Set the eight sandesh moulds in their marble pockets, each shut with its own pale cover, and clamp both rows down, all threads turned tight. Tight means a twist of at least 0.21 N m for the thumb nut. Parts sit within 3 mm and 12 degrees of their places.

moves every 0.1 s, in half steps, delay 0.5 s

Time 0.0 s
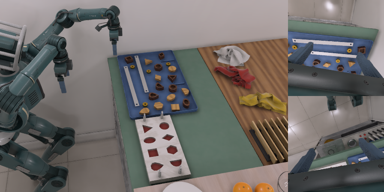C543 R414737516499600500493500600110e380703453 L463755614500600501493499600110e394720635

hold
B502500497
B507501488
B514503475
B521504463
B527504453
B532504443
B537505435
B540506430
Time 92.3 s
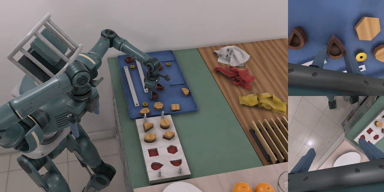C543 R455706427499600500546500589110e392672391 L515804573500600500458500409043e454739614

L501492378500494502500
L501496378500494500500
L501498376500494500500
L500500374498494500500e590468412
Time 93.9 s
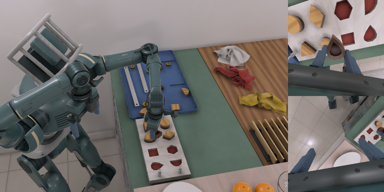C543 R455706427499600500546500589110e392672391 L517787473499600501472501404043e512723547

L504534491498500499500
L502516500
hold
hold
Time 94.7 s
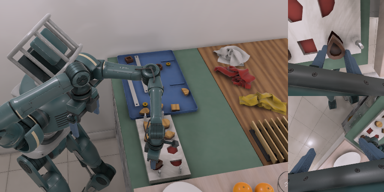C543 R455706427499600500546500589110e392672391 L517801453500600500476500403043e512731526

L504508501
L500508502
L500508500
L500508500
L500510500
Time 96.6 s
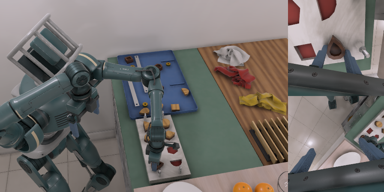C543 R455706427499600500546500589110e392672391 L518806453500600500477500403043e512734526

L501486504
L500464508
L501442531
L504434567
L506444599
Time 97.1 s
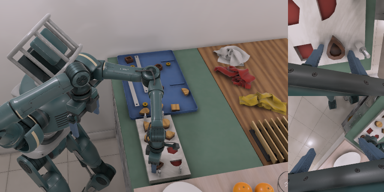C543 R455706427499600500546500589110e392672391 L518806453500600500477500403061e512734526

L504462618e493472617
L504482627
L504494629
L505500631
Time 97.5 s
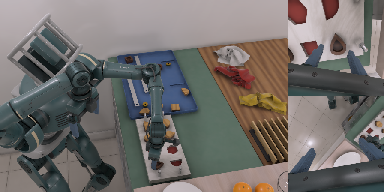C543 R455706426499600500546500589110e392672391 L519797458500600500477500403061e513728534

L505502631
L505500631
L505500631
L507500630
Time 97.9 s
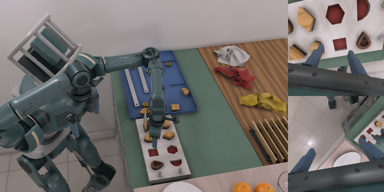C543 R455706427499600500546500589110e392672391 L519790483500600499477499403061e510725560

L506502628
L504502629
L505500631
L504500629
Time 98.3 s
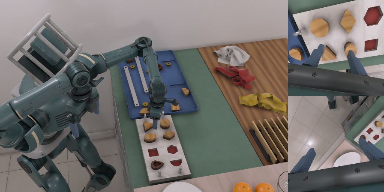C543 R455706427499600500546500589110e392672391 L520790511500600499477499403061e498728586

L504502627
Re498500500 L506500626500498500500e422526535
L506500628e427528528
L506500626e439522519
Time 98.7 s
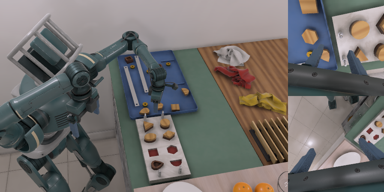C543 R455706427499600500546500589110e392672391 L521790539500600500477500403061e478733604

L506500626e446512515
L506500628e455508511
L504500629e468510506
L506500628
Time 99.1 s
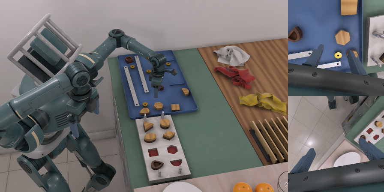C543 R455706427499600500546500589110e392672391 L523790570500600499478499403061e461738612

L506502628
L506508626
L508514626e512500497
L507528616501500498500e524502496
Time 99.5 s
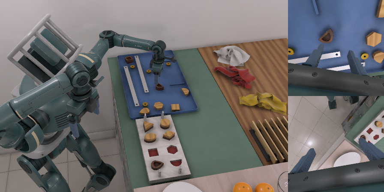C543 R455706427499600500546500589110e392672391 L523790595499600500478499403061e451741615

L507544597e528496495
L508550566e525496494
L505548536e519504495
L505534513
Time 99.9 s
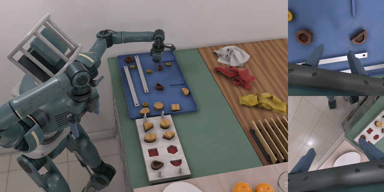C543 R455706427499600500546500589110e392672391 L524791622499600500478499403061e451740615

L503516503502498500500
hold
hold
hold
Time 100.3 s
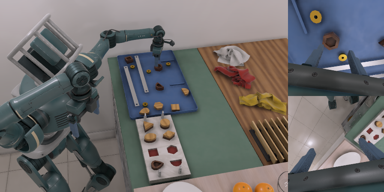C543 R455706427499600500546500589110e392672391 L524801641499600499478499403061e456740614

L507504502
L512508505
L509512504
L502514501
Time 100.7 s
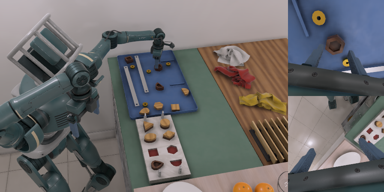C543 R455706427499600500546500589110e392672391 L525804642499600500479500402061e456740613

L500516500
L500516500502500500500
L500514500
L500510500
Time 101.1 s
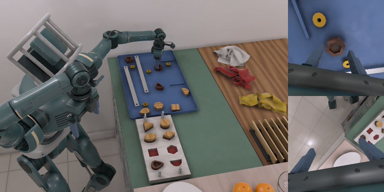C543 R455706427499600500546500589110e392672391 L526805642500600500478500402061e459740613

hold
hold
hold
L500500500500500500476
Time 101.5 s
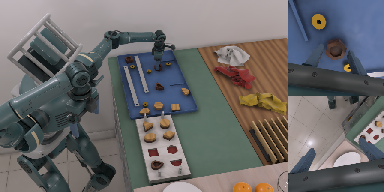C543 R455706427499600500546500589110e392672391 L526808642499600501478501402061e459740613

hold
hold
hold
hold
hold
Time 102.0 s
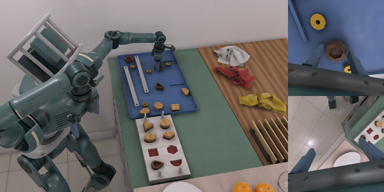C543 R455706427499600500546500589110e392672391 L526809642500600501478501402060e459740613

L500486498
L499462496
L500438482
L502418456498502500500
L505416429e481500505
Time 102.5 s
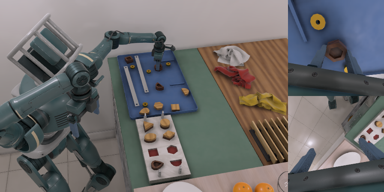C543 R455706427499600500546500589110e392672391 L526809642500600501478501402047e459740613

L507434402500502502500e490508502
L509458385500504502500
L509478376
L508494372
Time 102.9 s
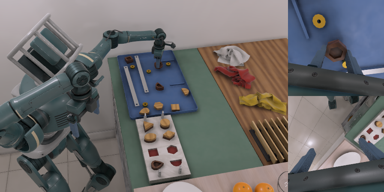C543 R455706427499600500546500589110e392672391 L527800639500600501478501402047e456739614

L510500370498502500500
L512500370498504500500
L512500370498504500500
L510502370
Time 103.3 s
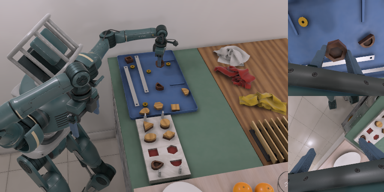C543 R455706427499600500546500589110e392672391 L528787618500600502476502403047e454739614

L508502372498502500500
L508500372498504500500
L511500374
L510500372500502500500
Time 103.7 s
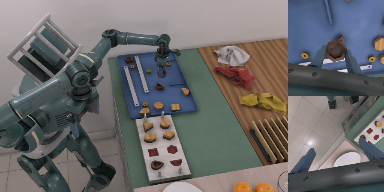C543 R455706427499600500546500589110e392672391 L531786587500600501474501403047e461737612

Re500500500 L511500374500502500500e578478446
L509500374498504500500e576472438
L511498374e577476428
L509500374500502500500e573482420
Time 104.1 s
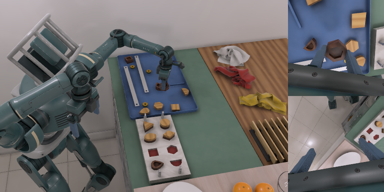C543 R455706427499600500546500589110e392672391 L533786563500600501472501404047e475733606

L509500374500504500500e569482411
L510500372
L511500374498502499500
L509508374498502499500
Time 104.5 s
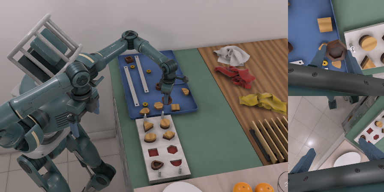C543 R455706427499600500546500589110e392672391 L535786532500600500470500404047e492728593

L509516374
L508532389500504500500
L507550410
L506556439
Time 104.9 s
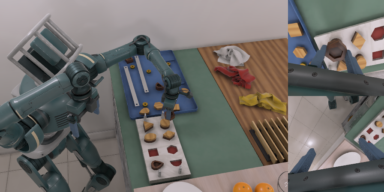C543 R455706427499600500546500589110e392672391 L537787508500600501469501405047e506725572

L505552470
L504536491e500510492
hold
hold
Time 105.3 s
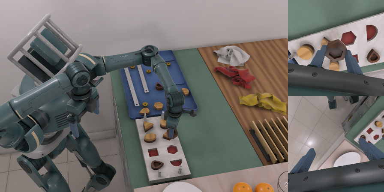C543 R455706426499600500546500589110e392672391 L539792483499600500467500406047e513728550

hold
hold
hold
L500502500
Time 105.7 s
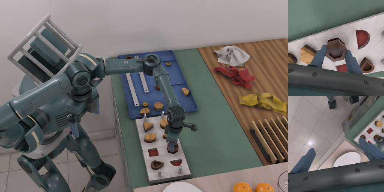C543 R455706427499600500546500589110e392672391 L540801477500600500466500406047e513731545

L499504502
L499508502
L499510502
L500510502
L500508500
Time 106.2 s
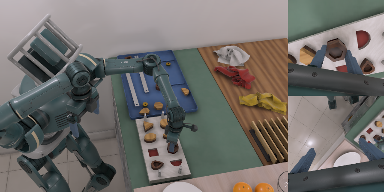C543 R455706427499600500546500589110e392672391 L540801477500600500466500406047e513731545

L500508500
L500510500
L500510500
L500510500
